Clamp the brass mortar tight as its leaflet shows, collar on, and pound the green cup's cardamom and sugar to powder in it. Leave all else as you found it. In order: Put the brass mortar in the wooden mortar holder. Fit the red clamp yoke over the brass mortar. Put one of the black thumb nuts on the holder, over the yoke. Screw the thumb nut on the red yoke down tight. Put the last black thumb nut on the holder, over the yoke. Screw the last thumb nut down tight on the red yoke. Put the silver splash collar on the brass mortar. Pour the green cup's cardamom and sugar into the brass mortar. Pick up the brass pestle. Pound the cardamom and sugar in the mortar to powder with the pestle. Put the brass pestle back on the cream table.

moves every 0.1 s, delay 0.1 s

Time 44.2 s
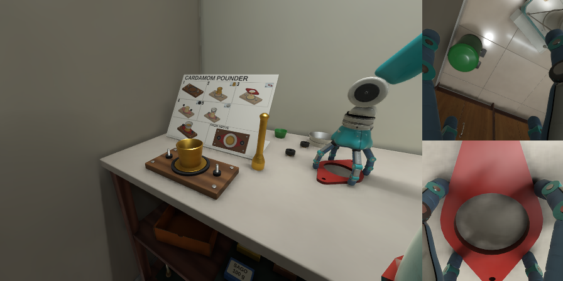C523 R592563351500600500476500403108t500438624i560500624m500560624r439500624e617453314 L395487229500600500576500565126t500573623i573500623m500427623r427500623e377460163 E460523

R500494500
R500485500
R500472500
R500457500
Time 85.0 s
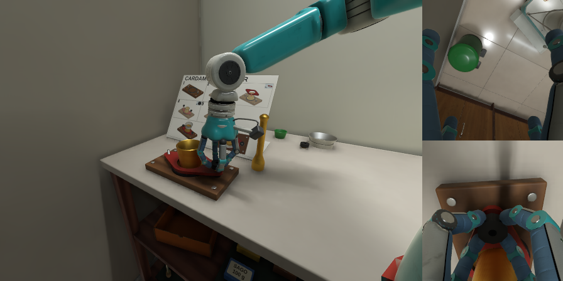C523 R502553339495600503400495492025t500481622i519500623m500520623r480500622e570468344 L395488229500600501576500565126t500573623i573500623m500427623r427500623e377461163 E460523

R500498500498554502500t500514493i479500488m500479488r520500489e501501500
R500498500498555502500t500513494i481500490m499481490r518500491
R500499500497555502500t500512495i482500491m499482491r516500492
R501498500497555502500t500511495i483501492m499483491r515501493
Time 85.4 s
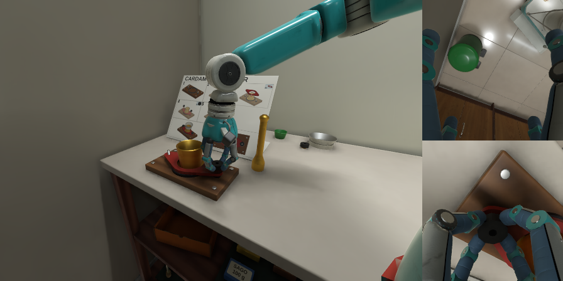C523 R502553339495600503427494568025t500481622i519500623m500520623r480500622e571470344 L395488229500600500576500565126t500573623i573500623m500427623r427500623e377461163 E460523

R501498500498555502500m499483491e502501500
R501499500498554502500m499483491r515501493
R501499500498554502500t500513494i480501490m499481490r517501492
R501499500497554501500t500514493i478501488m499479488r519501490e501501500 Le501501500
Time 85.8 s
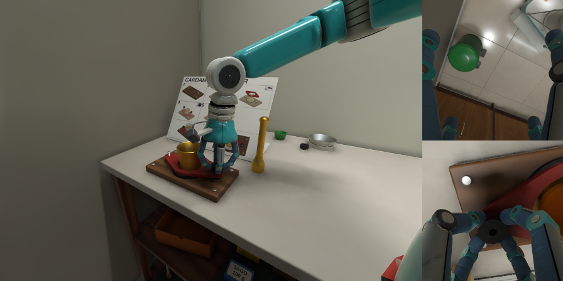C523 R502554339494600503501497600025t500481622i519500623m500520623r480500622e572472344 L395490229500600500576500565126t500573623i573500623m500427623r427500623e377461163 E460523

R501499500497555501500t500513494i480501490m499481490r517501492
R501498500498555502500t500514493i478501488m499479488r519501490
R501498499498551502500t500513494i480501490m499481490r517501492
R501498499499531501500t500511495i483501491m499484492r514501493
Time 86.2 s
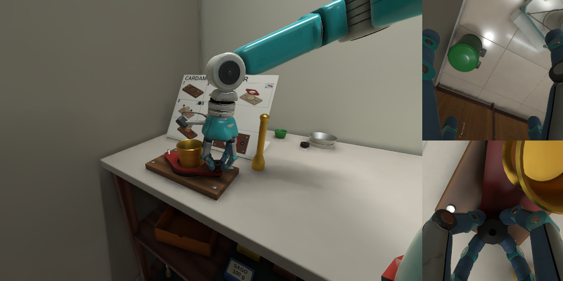C523 R502553340494600503574502567025t500481623i519500623m500519622r480500622e572472344 L395488229500600500576500565126t500573623i573500623m500427623r427500623e378460163 E460523

R501498499500511500500t500513494i480501490m499482491r517501492
R501498499500502500500t500512495i482501491m499484492r514501494
Ri482501491m499484492r515501494
Rt500509496i486501494m500488494r511501495
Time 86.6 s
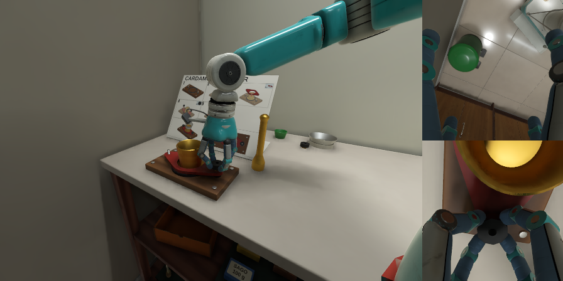C523 R502553340494600503590504544025t500481623i519500623m500519622r480500622e572473344 L395488229500600500576500565126t500573623i573500623m500427623r427500623e378460163 E460523

R501498499501499501500t500503498i495500498m500496498r504500498
R501497499502494502500t500499500i501500500m500501500r499500500
R501495499503476501500t500498500i502500500m500502500r498500500e500494499
R500493499503456499500t500497500i503500500m500503500r497500500e500492500
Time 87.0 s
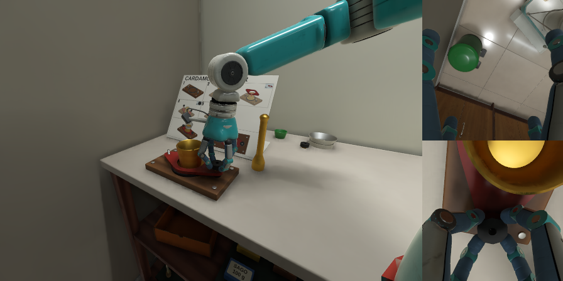C523 R502553340493600504588504547028t500480623i521500624m500521623r479500622e573472344 L395488229500600500576500565126t500573623i573500623m500427623r427500623e378460163 E460523

R500493499504447498500t500496500i504500500m500504500r496500500e499494500 Le499503501
R501495499504445498500t500496500i505500500m500504500e499494500
R501497500504445498500
R500498500504445498500t500498500r498500501
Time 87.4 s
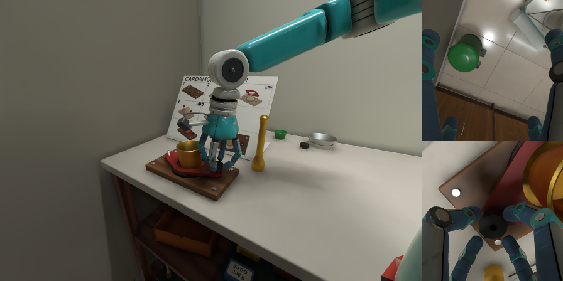C523 R502551339492600504523498597037t500475623i525500624m500525623r475500622e573470344 L395489229500600501576500565126t500573623i573500623m500427623r427500623e377461163 E460523

R500499499504445498500
R500499500504446498500
R501499500504446498500e499495500
R501498499504445498500
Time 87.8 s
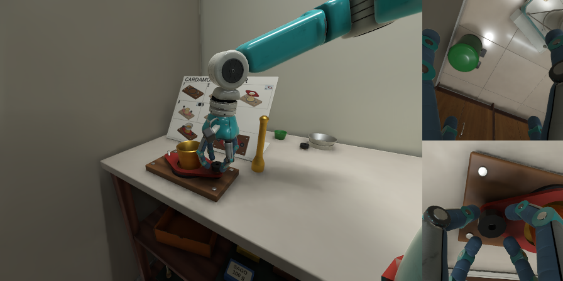C523 R502552340492600505444492583040t500473623i527500624m500526623r473500623e573470344 L395489229500600500576500565126t500573623i573500623m500427623r427500623e377461163 E460523

R500498499504445498500
R500499500504445498500
R500499500504445498500
R501499499504445498500e498496500
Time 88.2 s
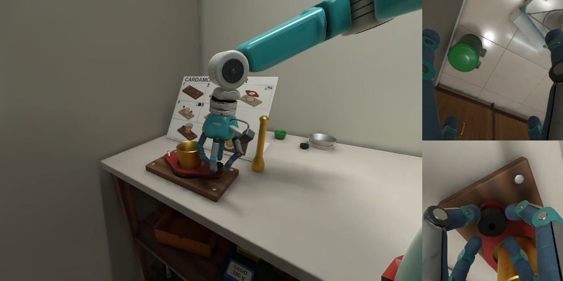C523 R502552340492600504401491514040t500473623i527500624m500526623r473500623e572469344 L395489229500600500576500565126t500573623i573500623m500427623r427500623e377461163 E460523

R501499499504445498500
R500498500504445498500
R501499500504445497500
R501499500504445498500
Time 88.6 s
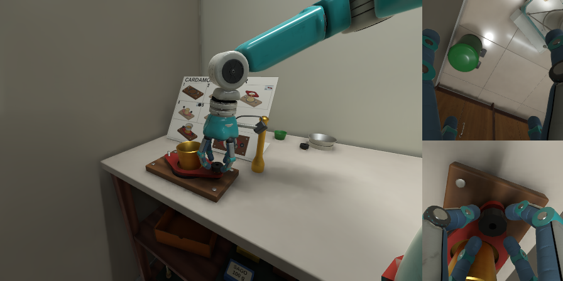C523 R502552340492600504417496444040t500473623i527500624m500526623r473500623e572468344 L395489229500600500576500565126t500573623i573500623m500427623r427500623e377461163 E460523

R500499499504445498500e499496500
R500499499504446498500
R500498499504445498500
R501498500504445498500
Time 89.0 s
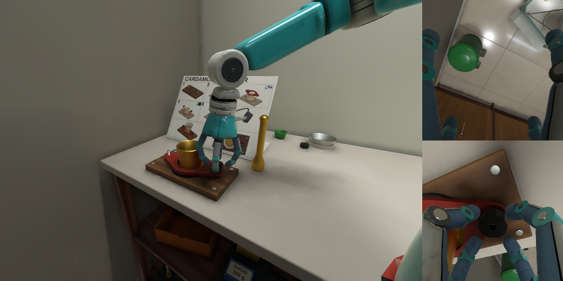C523 R502551339493600504496504400040t500473623i527500624m500526623r473500623e571466344 L395489229500600500576500565126t500573623i573500623m500427623r427500623e377461163 E460523

R501498500504445498500e499495500
R500499500504445498500
R500500499504445498500
R501502499504445498500
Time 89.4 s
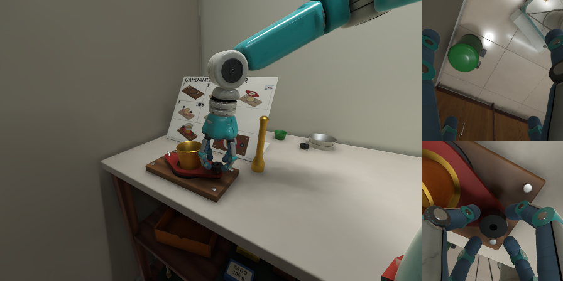C523 R502552340493600505571508430040t500473623i527500624m500526623r473500623e570465344 L395489229500600500576500565126t500573623i573500623m500427623r427500623e377461163 E460523

R501504499504445498500e497499500
R501505499503449498500e496499500
R500502499502468499500
R500499500
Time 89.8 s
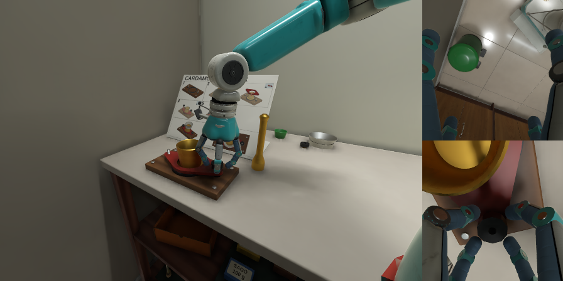C523 R502552339493600504600508494040t500473623i527500624m500526623r473500623e569464344 L395488229500600500576500565126t500573623i573500623m500427623r427500623e377461163 E460523

hold
hold
R500499500500502500500t500505500i495500500m500496500r505500500
R500499500499503499500i494500500
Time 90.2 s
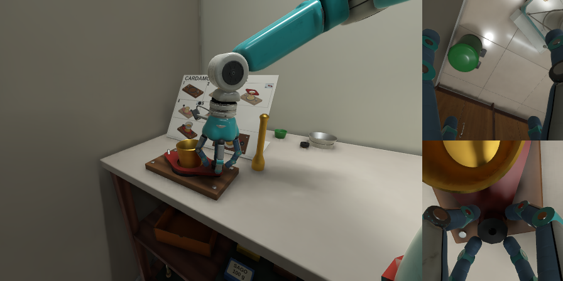C523 R502552340492600505600507503040t500473623i527500624m500526623r473500623e569464344 L395488229500600500576500565126t500573623i573500623m500427623r427500623e377461163 E460523

R501499499499504499500t500505500i494500500m500496500r505500500
R501498499499509500500t500505500i494500499m500495500r506500500
R501498500499526501500t500505500i494500499m500495500r505500500
R501499500498544502500t500501499i499500499
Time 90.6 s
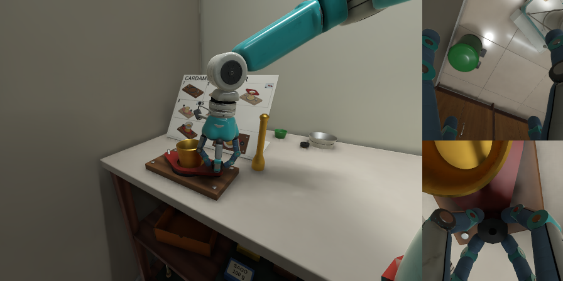C523 R502552339493600504599507490029t500479624i521500624m500522623r479500624e569464344 L395488229500600500576500565126t500573623i573500623m500427623r427500623e377461163 E460523

R501499499497552502500t500504498i494500498m500496498r506500497
R501499499496554502500t500511495i485500493m500487494r516500492e500501500
R500499500496555502500t500517492i476500488m500479489r523500487
R500499500497555502500t500518491i475500486m500477488r525500486
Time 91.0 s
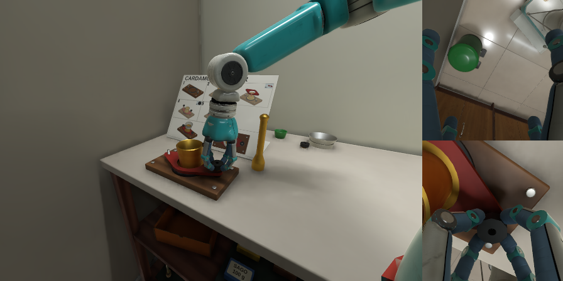C523 R502553339493600504571508430027t500480623i520500623m500520623r480500624e570465344 L395488229500600500576500565126t500573623i573500623m500427623r427500623e377461163 E460523

R500499499497555502500m500477487r525500486
R500498499496554502500e500501500
R500498499496554502500
R500498499497555502500
